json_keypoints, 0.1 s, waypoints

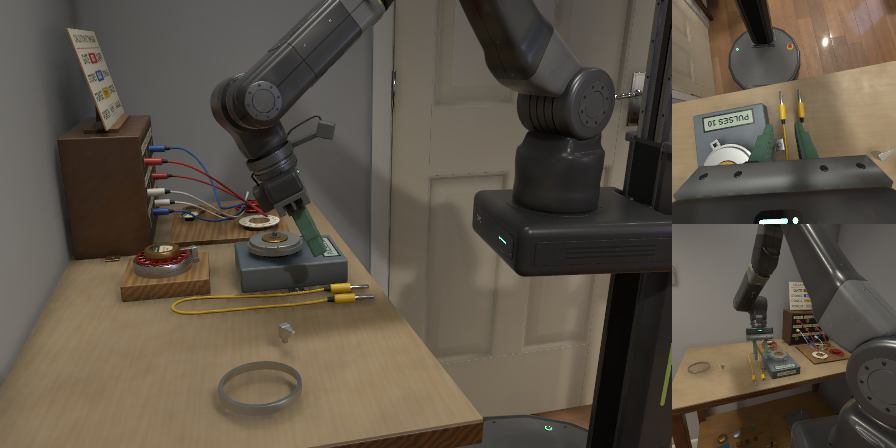R 497 168 84, -42 -3 -91, -6 100 -1, 30. Base. Camera 529 975 363, -7 -95 -30, -100 8 -1
{"arm": {"points": [548.1, 171.9, 192.6, 498.7, 143.7, 84.1, 495.9, 193.3, 83.8]}, "base": [0.0, 0.0, 0.000]}

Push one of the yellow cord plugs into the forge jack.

{"arm": {"points": [544.1, 171.0, 182.9, 494.5, 145.8, 74.4, 492.1, 189.3, 74.1]}, "base": [0.6, 0.1, 0.001]}
